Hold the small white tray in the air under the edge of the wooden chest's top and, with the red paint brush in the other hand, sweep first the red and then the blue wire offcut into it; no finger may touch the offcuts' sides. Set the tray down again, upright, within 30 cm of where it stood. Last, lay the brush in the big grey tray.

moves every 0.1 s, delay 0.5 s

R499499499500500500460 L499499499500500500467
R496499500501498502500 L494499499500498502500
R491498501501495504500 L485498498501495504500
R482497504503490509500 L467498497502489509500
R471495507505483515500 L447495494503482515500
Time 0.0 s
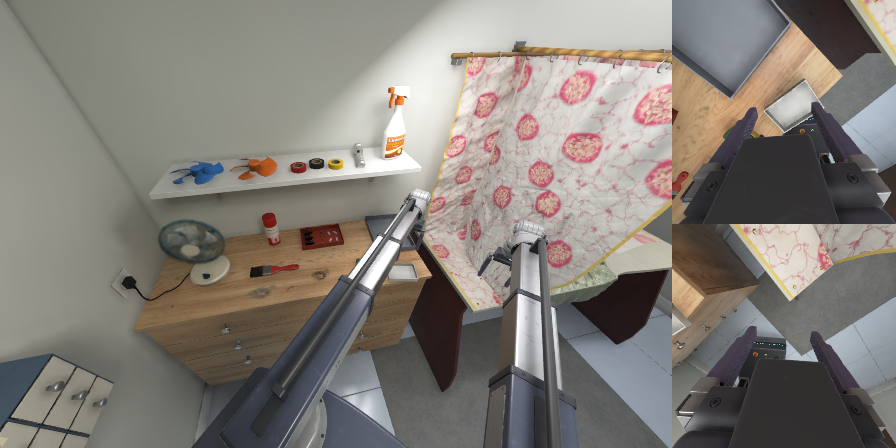C540 R652679380500600500584500445080e638616359 L581679427500600500584500445080e567616406

R462492508508477520500 L431492492504476520500
R458487509511474522500 L423488490507472523500
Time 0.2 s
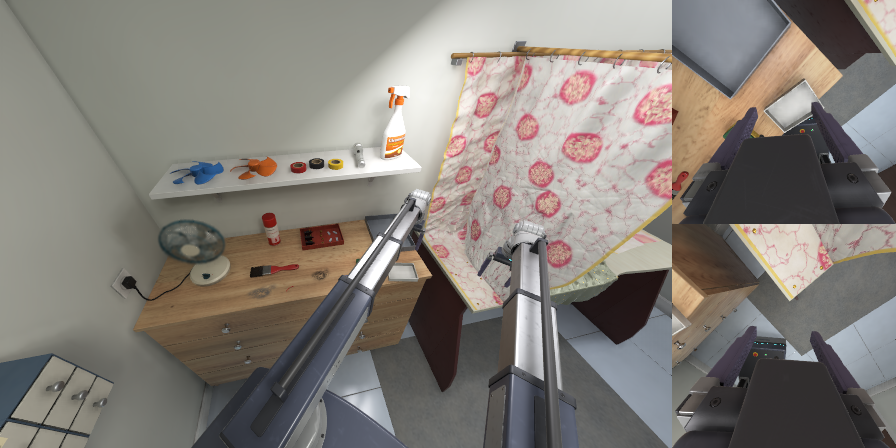C540 R652679380500600500584500445080e638616359 L581679427500600500584500445080e567616406

R457483509514472522500 L419484490509469523500
R457479508516471521500 L418480488512467523500
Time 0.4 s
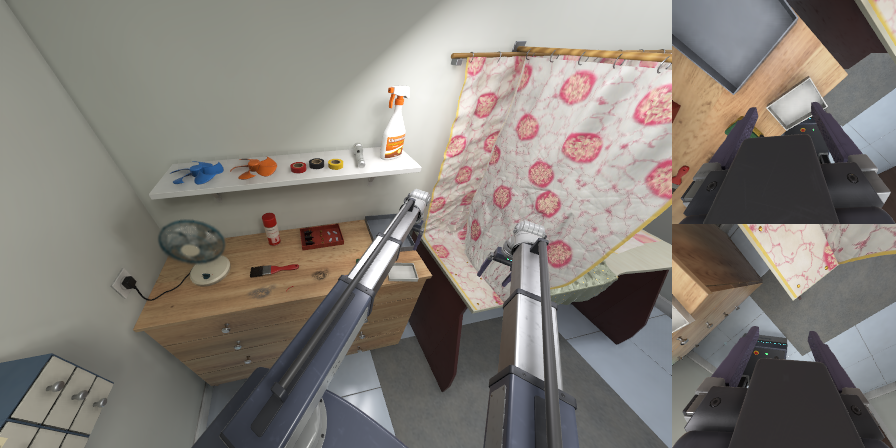C540 R651679381498600501585502447073e638616359 L579679427498600500585502448079e566616406

R458477508517470519500 L419477488514467522500
R460475508518471517500 L422476488516468521500
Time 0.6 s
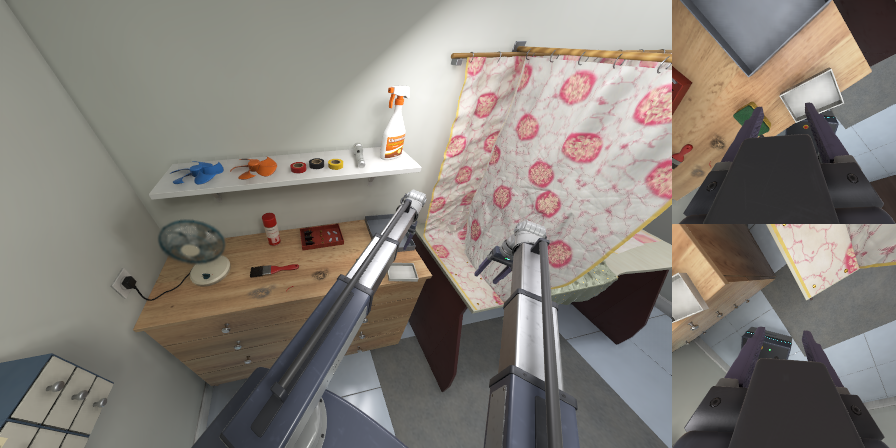C540 R644678382485599503591515460050e639616359 L566678426485599501591514461057e563616404

R462475509520471516500 L424475489518468519500
R462474509522472515500 L423475488519467519500
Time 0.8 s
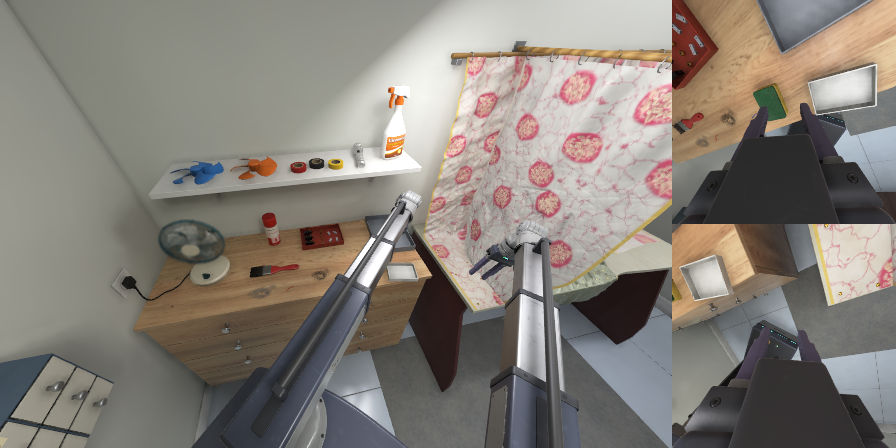C540 R638677384473596506593527474040e640616359 L555677424474597501593526475047e558616402

R462475509523472513500 L424475488521468518500
R462476509524473512500 L426476489522469517500
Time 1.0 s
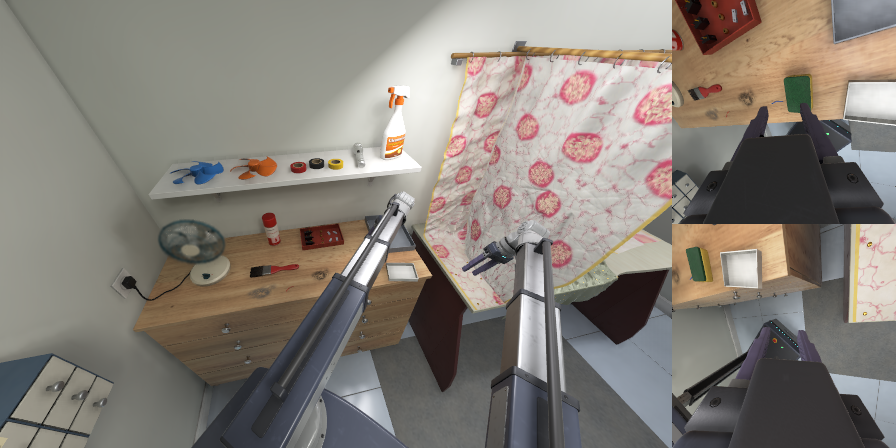C540 R629673386459591509591542495040e641616359 L539674422459591501591541498047e552616400

R463476511525473511500 L426476489524470517500
R464477511525474511500 L427477490525472516500
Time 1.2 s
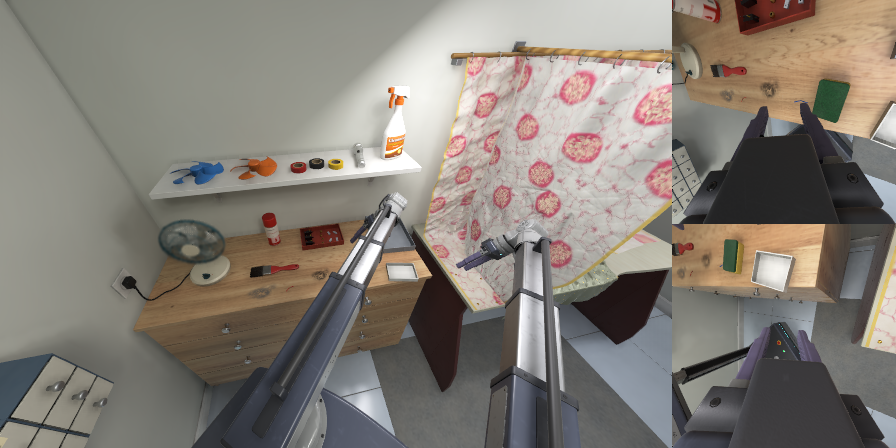C540 R620668388444582510581553524040e641616360 L520668419444583499580554527047e545616398

R463477513526475510500 L426477490527473516500
R463477514528476510500 L424478492528474516500
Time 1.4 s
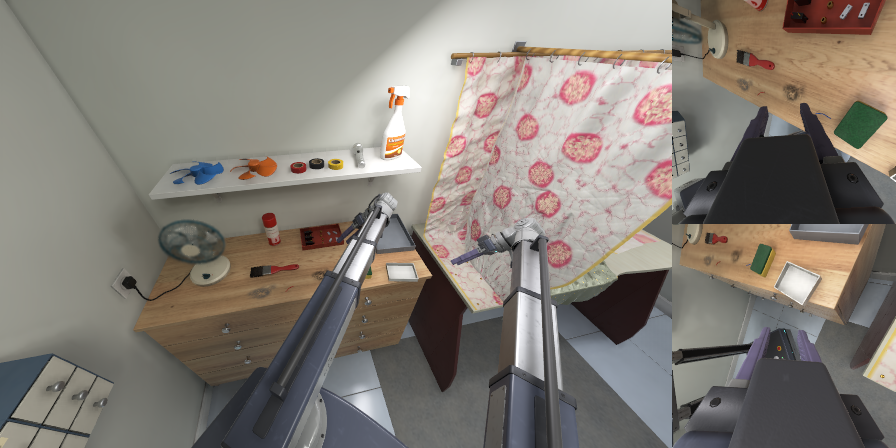C540 R612663390434575510569555546040e640616362 L505664417435576496564557551047e538616397

R464478515528478510500 L426479494528476515500
R466480515526481509500 L431480495526480514500
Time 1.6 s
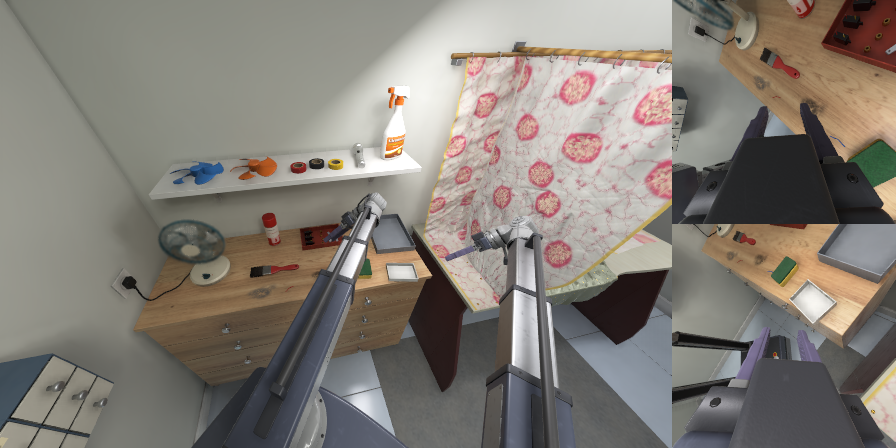C540 R605659392427568509555550567040e638616364 L491660415428569493545554571047e529616396

R472485512521485507500 L445483496522485512500
R480489508515490505500 L462488496515490509500
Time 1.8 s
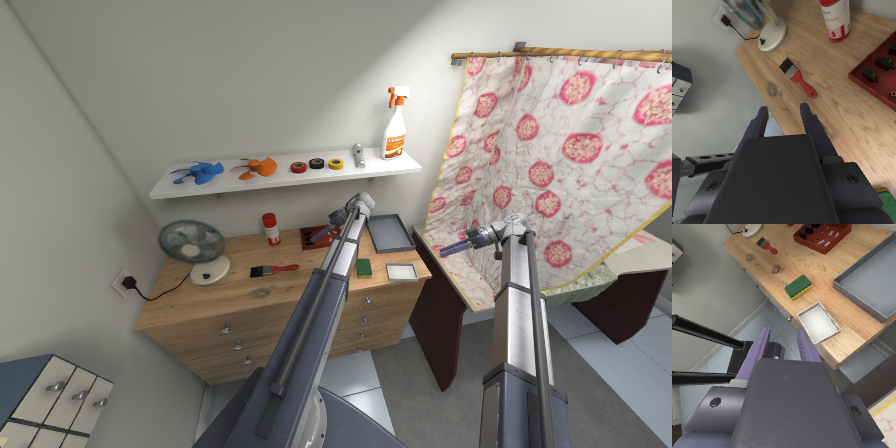C540 R598655394421561506538541583040e635616367 L477656413423562490525544586047e520616396

R490493504509494503500 L480492498509494505500
L492496499
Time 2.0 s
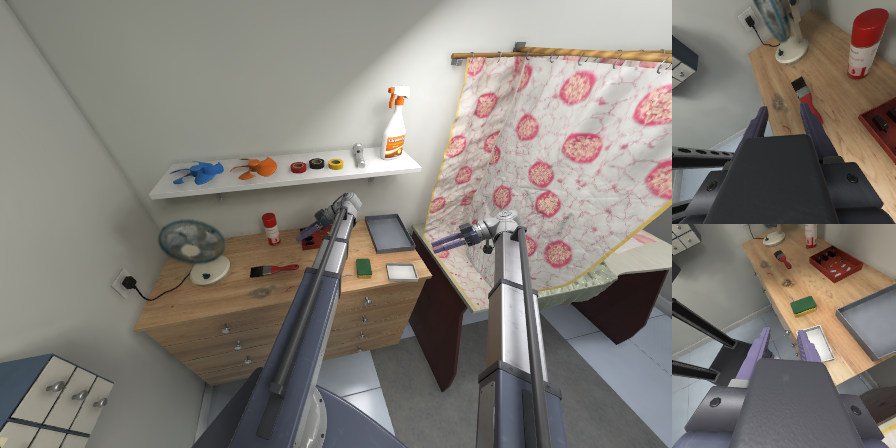C540 R591651397416555504522526594040e632616371 L462652412418556487505528596047e510616395

hold
hold
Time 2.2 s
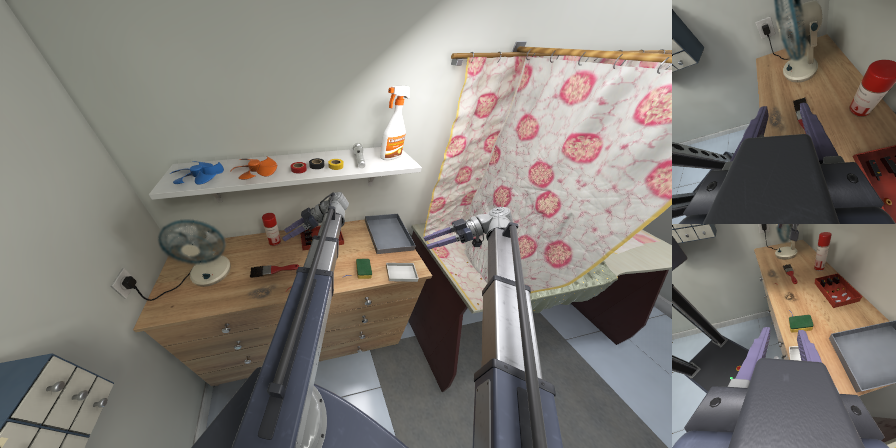C540 R586648399414550503511514598040e628616375 L452649411416552486493516599047e500616395

hold
R500499499
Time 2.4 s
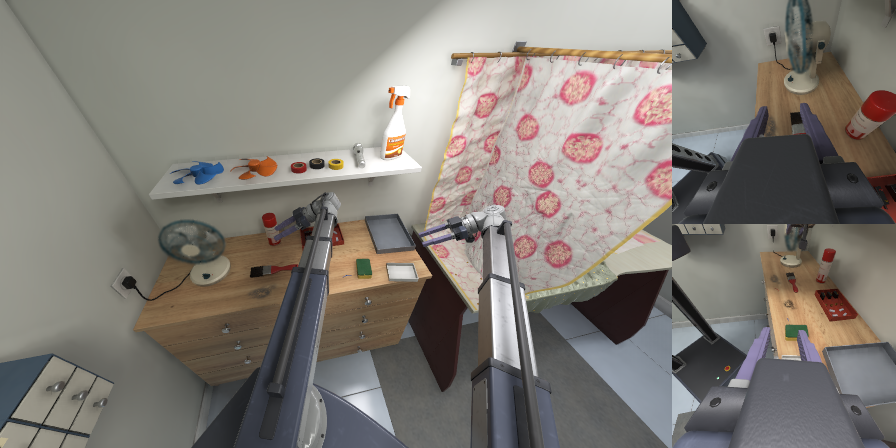C540 R582646401412547501503503600040e626616378 L443647410414549485484503599047e494616395

hold
R500499498 L501498498
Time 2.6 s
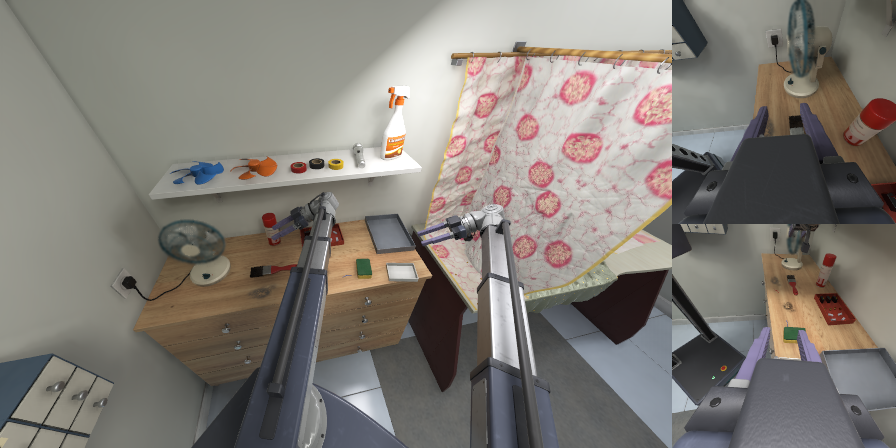C540 R580645402411546501501500600040e625616379 L441646410413547484482500598047e492616395

L501498498
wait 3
R500500499 L500500499
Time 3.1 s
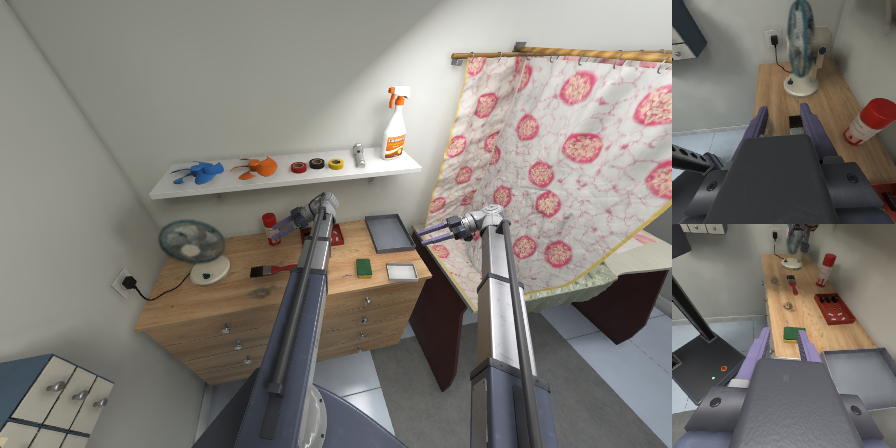C540 R580645402411546501501500600040e625616379 L441646410413547484482500598047e493616395

R500504499e500506500 L500504499e500506500
R500510499e500512500 L500510499e500512500
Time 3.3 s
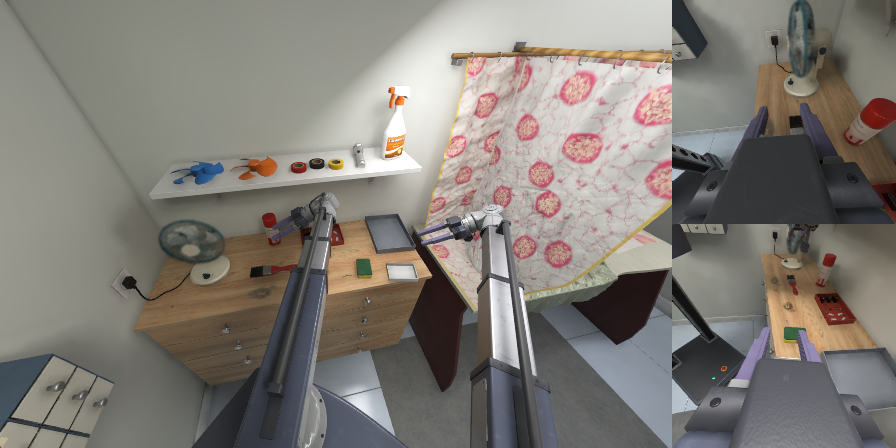C540 R580645402411546501501500600040e625616378 L441646410413547484482500598047e493616395

R500517499e501519500 L500517499e501519500
R501522499e500522500 L500522499e500522500
R500526499e499524500 L500526499e499524500
R500531499e498525500 L500531499e498525500
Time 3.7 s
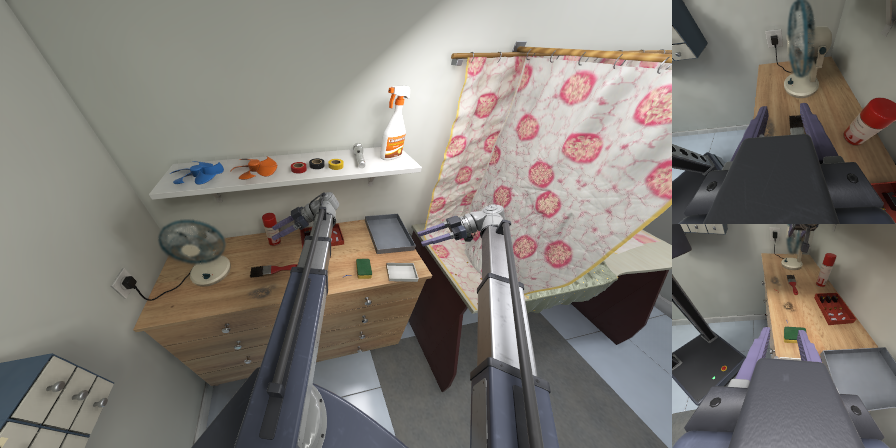C540 R580645402411546501501500600040e625616378 L441646410413547484482500598047e493616395

R500528500e498525500 L500528499e499525500
R500527500e499524500 L500527499e500524500
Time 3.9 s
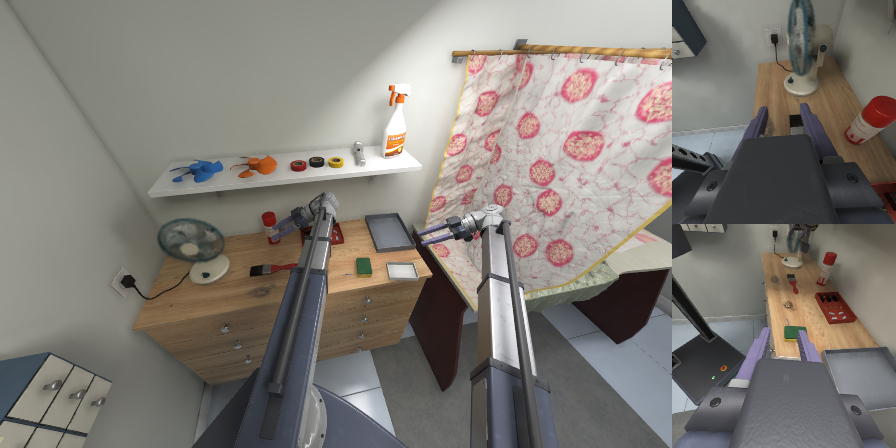C540 R580645402411546501501500600040e625616378 L441646410413547484482500598047e493616395

R500525499e500524500 L501525499e500524500
R500527499e499525499 L501527499e500525500
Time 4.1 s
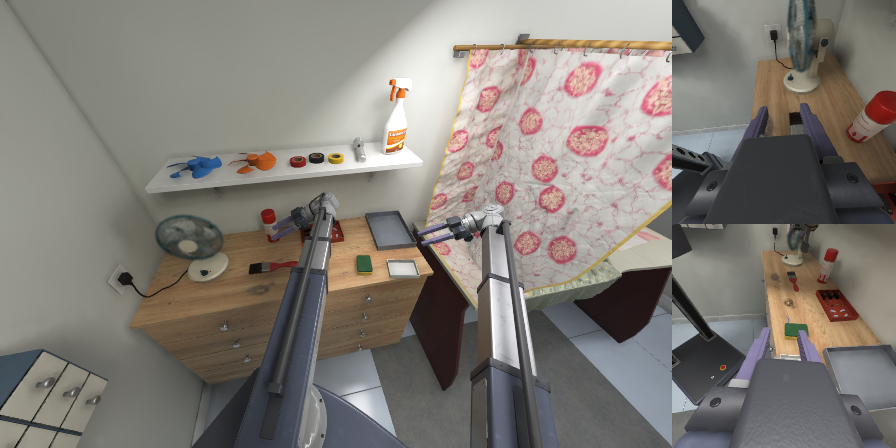C540 R581645402411546501501500600040e625615378 L441646410413547484482500598047e493615395

R500527499e500525499 L500526499e500525500
R501526499e500524500 L500526500e500524500
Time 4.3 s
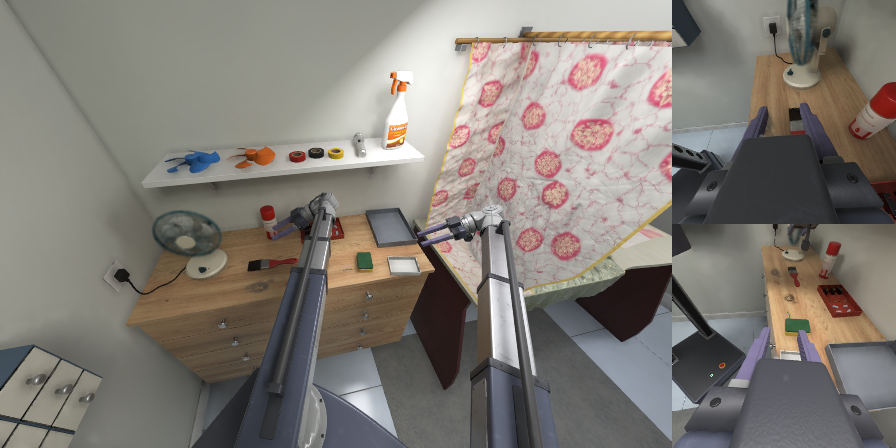C540 R580646401412547501501500600040e625615378 L441647410414549485482500598047e492615395

R500525499e500525499 L500525500e500525500
R500526499e500525499 L500526499e500525500
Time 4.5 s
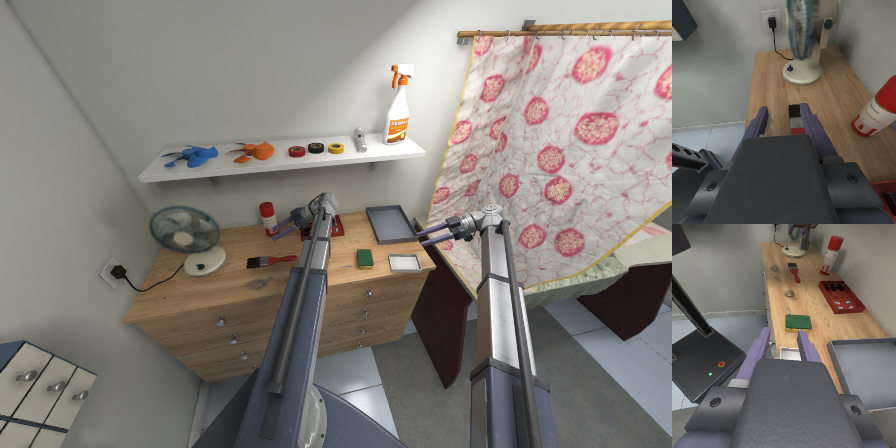C540 R580646402412547501501500600040e625615378 L441647410414549485482500598047e492615395

R500526499e500525500 L500526499e500525499
R500526499e500525500 L500526499e500525499
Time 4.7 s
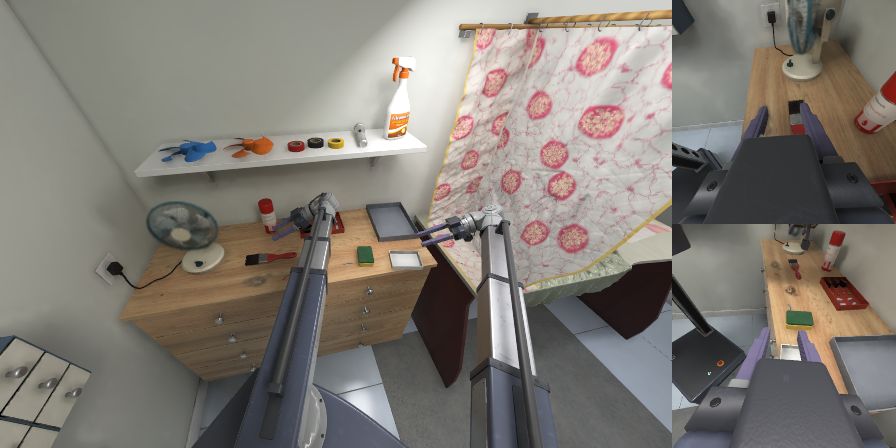C540 R580646402412547501501500600040e625615378 L441647410414549485482500598047e492615395

R500526499e500525500 L500525499e500525500
R500526499e500525500 L500526499e500525500
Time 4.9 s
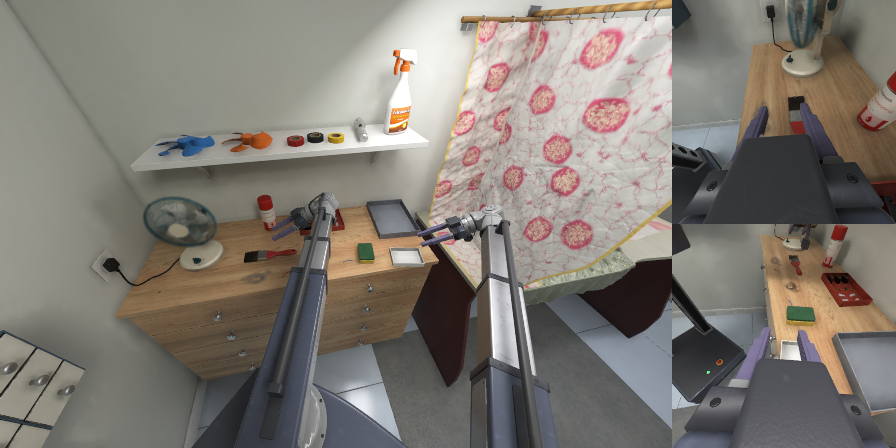C540 R580646402412547501501500600040e625615378 L441647410414549485482500598047e492615395

R500526499e500525500 L500526499e500525500
R501525500e500524500 L500525499e500524500
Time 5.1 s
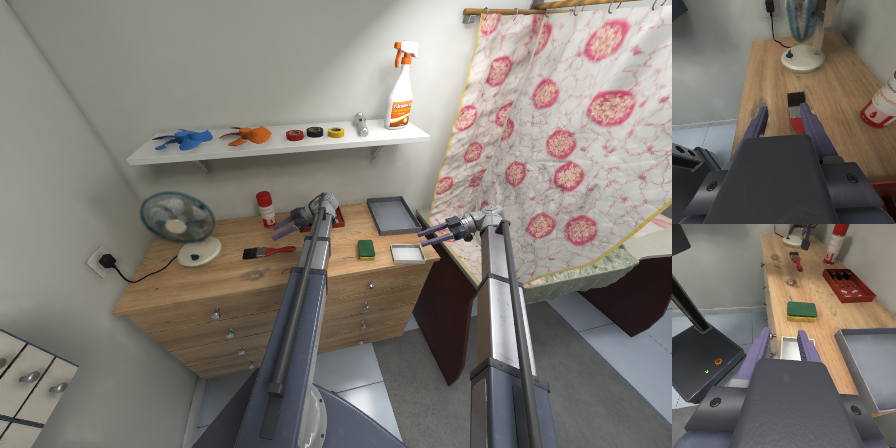C540 R580646402412547501501500600040e625615378 L441647410414549485482500598047e492615395

R501523500e501525500 L500523499e501525500
R500518499e502523500 L501518499e502523500
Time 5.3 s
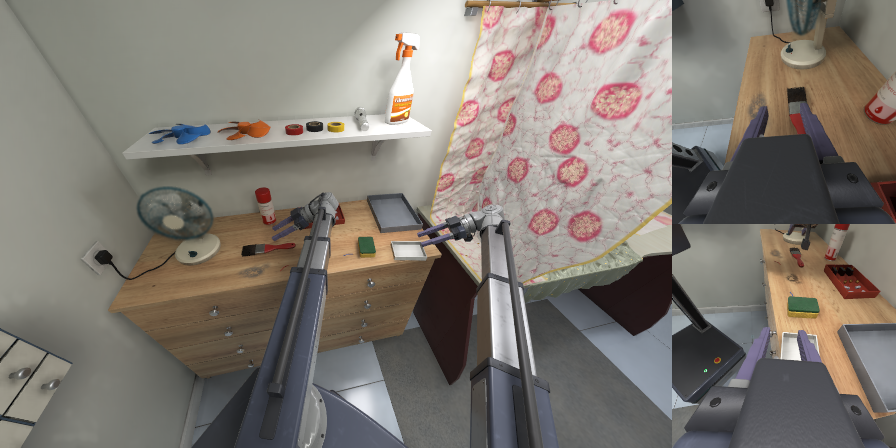C540 R580646402412547501501500600040e625615378 L441647410414549485482500598047e492615395

R500512499e501516499 L501512500e502516500
Re500507499 Le501507500
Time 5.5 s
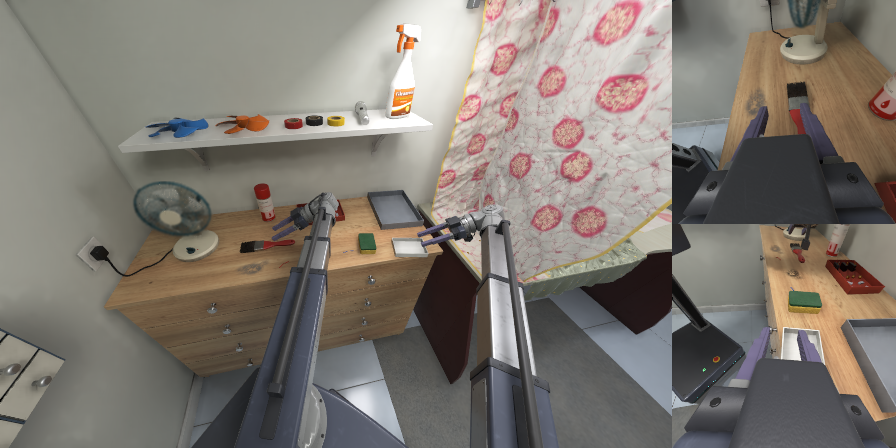C540 R580646402412547501501500600040e625615378 L441647410414549485482500598047e492615395

hold
hold
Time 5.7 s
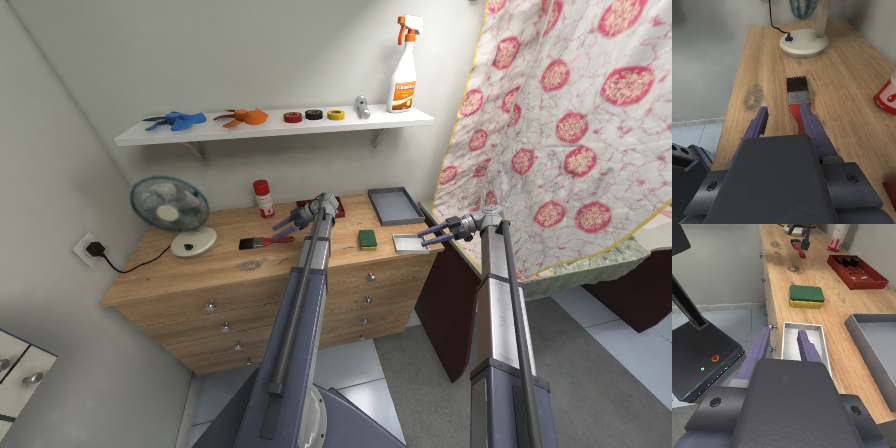C540 R580646402412547501501500600040e625615378 L441647410414548485482500598047e492615395

R499497499501500501500 L498502502500500499500
R499496499503501502500 L496506506501501497500
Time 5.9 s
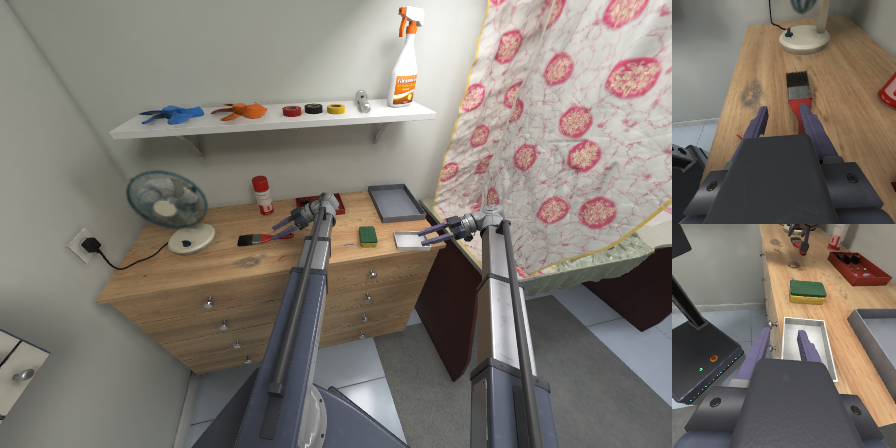C540 R580645402411546501501500600040e625615378 L441646410413547484482500598047e493615395

R498495500505501502500 L493513512502501493500
R496496500505501501500 L492516516503501491500
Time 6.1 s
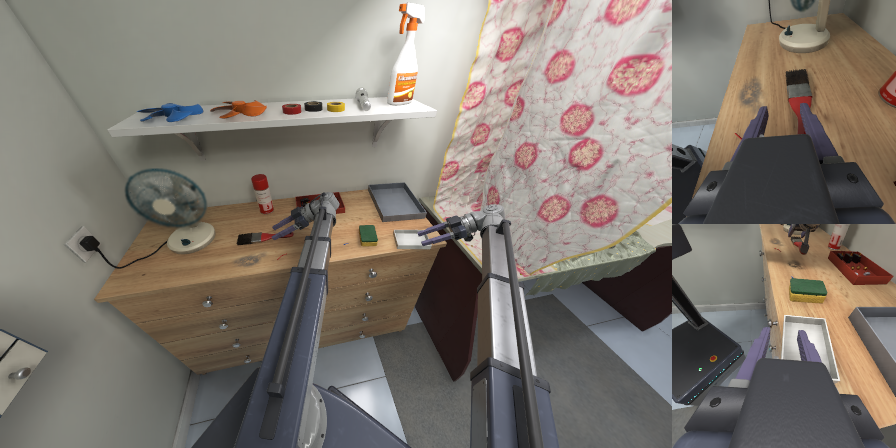C540 R581645402411546501501500600040e625616378 L441646410413547484482500598047e493616395

R495506500503500496500 L492518515503500490500
R494516499500500491500 L494516509502500490500
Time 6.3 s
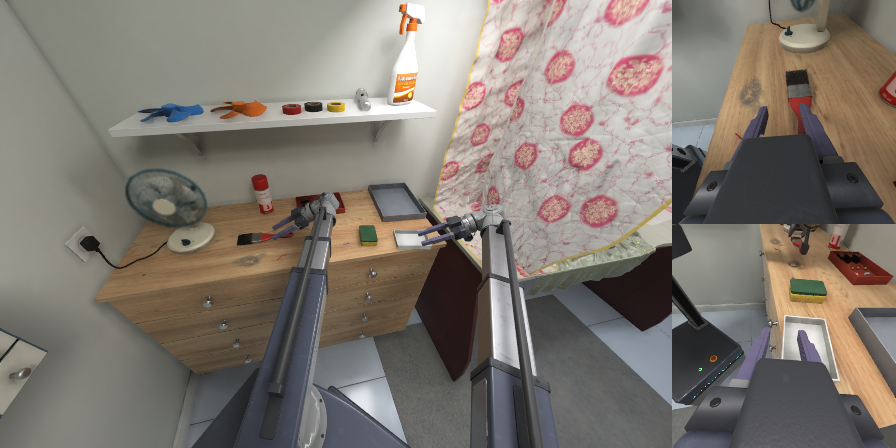C540 R581645402411546501501500600040e625616378 L441646410413547484482500598047e493616395

R496523499497500487500 L497511504500500493500
R498524499495500486500 L498507501500500495500
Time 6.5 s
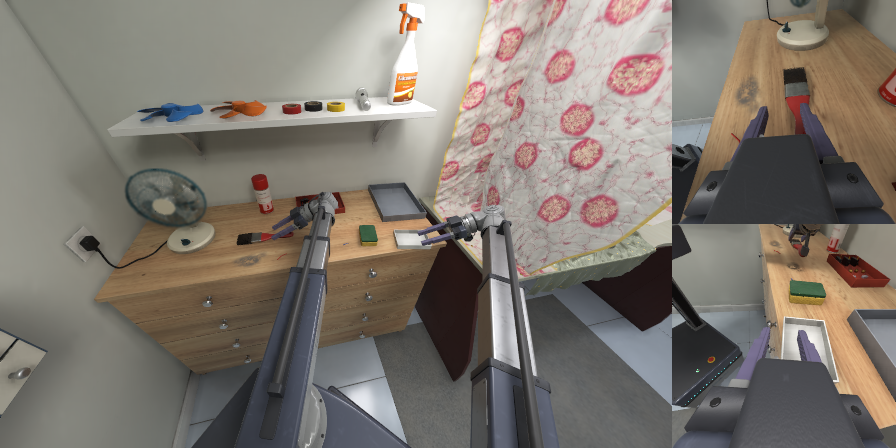C540 R580644402411545502501499600040e625616378 L441647411414549485483500598047e492616396

R499519500496500488500 L500503500500500497500
R500513500497500492500 L500502499500500498500
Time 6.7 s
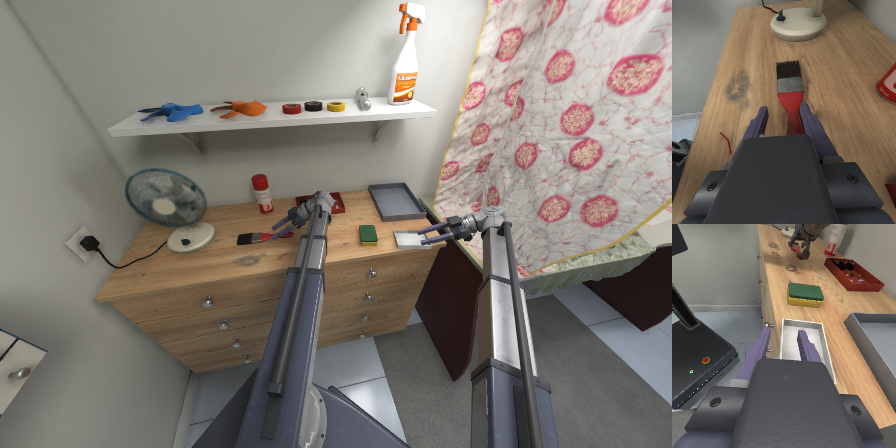C540 R579644402410544504502494600040e625616377 L439651415418555487483499599047e489616398

R500507499
R501503499499500498500
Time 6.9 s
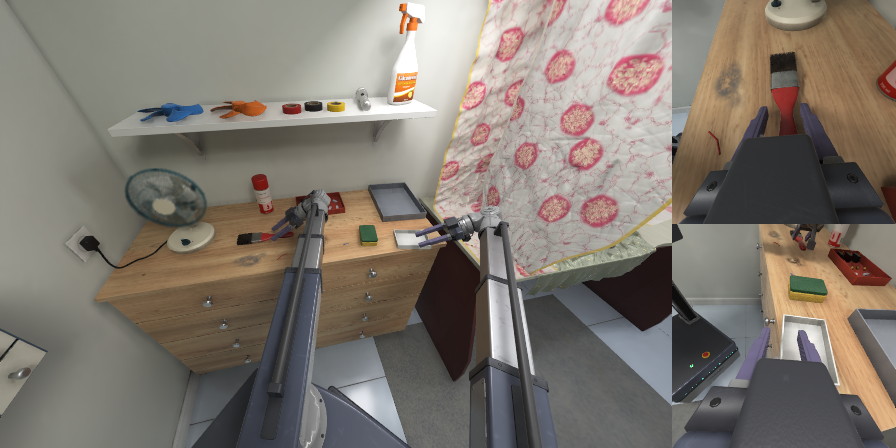C540 R578648402413550504502495600040e623616376 L437654417421561487483499599047e486616400

hold
hold
